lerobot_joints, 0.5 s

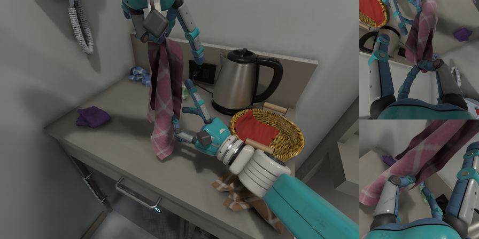R joints 16 -7 -24 56 126 -38 -39, 470 85 266, 51 85 10, 86 -51 1, 24, tips 0 -19 123, 96 0 108, 0 19 123, -92 0 113. L joints 69 36 -63 121 46 -105 61, 449 112 451, 54 9 -84, -77 46 -44, 0, tips 0 7 120, 76 0 122, 0 -6 119, -75 0 121. Torso joints 561. Base. Head 13 41. Camera 158 18 532, 73 16 -66, 22 -98 0
{"right_j1.pos": 16.2, "right_j2.pos": -6.9, "right_j3.pos": -24.0, "right_j4.pos": 56.3, "right_j5.pos": 126.5, "right_j6.pos": -37.6, "right_j7.pos": -39.4, "right_grip.pos": 19, "right_thumb_x.pos": 0.0, "right_thumb_y.pos": -19.0, "right_thumb_z.pos": 122.9, "right_index_x.pos": 96.4, "right_index_y.pos": 0.0, "right_index_z.pos": 108.3, "right_middle_x.pos": 0.0, "right_middle_y.pos": 18.8, "right_middle_z.pos": 122.7, "right_ring_x.pos": -91.5, "right_ring_y.pos": 0.0, "right_ring_z.pos": 112.6, "left_j1.pos": 68.7, "left_j2.pos": 35.9, "left_j3.pos": -63.1, "left_j4.pos": 120.5, "left_j5.pos": 46.4, "left_j6.pos": -105.5, "left_j7.pos": 61.2, "left_grip.pos": 0, "left_thumb_x.pos": 0.0, "left_thumb_y.pos": 6.6, "left_thumb_z.pos": 119.8, "left_index_x.pos": 75.7, "left_index_y.pos": 0.0, "left_index_z.pos": 122.0, "left_middle_x.pos": 0.0, "left_middle_y.pos": -5.8, "left_middle_z.pos": 119.5, "left_ring_x.pos": -75.4, "left_ring_y.pos": 0.0, "left_ring_z.pos": 121.4, "t1.pos": 560.5, "forward.pos": 0.0, "left.pos": 0.0, "turn_left.pos": 0.0, "pan.pos": 12.5, "tilt.pos": 41.3}

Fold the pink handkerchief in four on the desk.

{"right_j1.pos": 16.1, "right_j2.pos": -6.9, "right_j3.pos": -24.0, "right_j4.pos": 56.3, "right_j5.pos": 126.4, "right_j6.pos": -37.6, "right_j7.pos": -39.4, "right_grip.pos": 6, "right_thumb_x.pos": 0.0, "right_thumb_y.pos": -8.8, "right_thumb_z.pos": 123.0, "right_index_x.pos": 97.1, "right_index_y.pos": 0.0, "right_index_z.pos": 108.6, "right_middle_x.pos": 0.0, "right_middle_y.pos": 12.2, "right_middle_z.pos": 122.8, "right_ring_x.pos": -96.5, "right_ring_y.pos": 0.0, "right_ring_z.pos": 108.6, "left_j1.pos": 68.7, "left_j2.pos": 35.9, "left_j3.pos": -63.1, "left_j4.pos": 120.5, "left_j5.pos": 46.4, "left_j6.pos": -105.5, "left_j7.pos": 61.2, "left_grip.pos": 0, "left_thumb_x.pos": 0.0, "left_thumb_y.pos": -3.1, "left_thumb_z.pos": 113.7, "left_index_x.pos": 76.0, "left_index_y.pos": 0.0, "left_index_z.pos": 121.9, "left_middle_x.pos": 0.0, "left_middle_y.pos": 9.7, "left_middle_z.pos": 109.4, "left_ring_x.pos": -75.2, "left_ring_y.pos": 0.0, "left_ring_z.pos": 121.5, "t1.pos": 560.5, "forward.pos": -0.1, "left.pos": 0.0, "turn_left.pos": 0.0, "pan.pos": 12.6, "tilt.pos": 41.4}
